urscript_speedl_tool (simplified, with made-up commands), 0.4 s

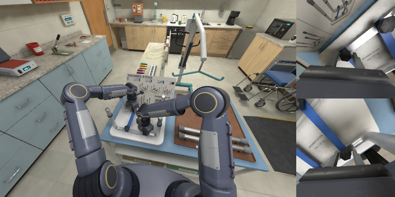R -21 656 325, 0 100 0, 70 0 -71, 45. L -115 655 517, 0 100 0, 54 0 -84, 45. Base. Camera 728, 0 71 70, 100 0 0

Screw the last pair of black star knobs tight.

right: speedl(in_tool([-0.001, 0.002, -0.086, 0.00, 0.00, 0.00]), a=5)
right: rq_move(151)
left: speedl(in_tool([0.000, -0.001, -0.088, 0.00, 0.00, 0.00]), a=5)
left: rq_move(152)
set_base([0.000, 0.000, 0.000])
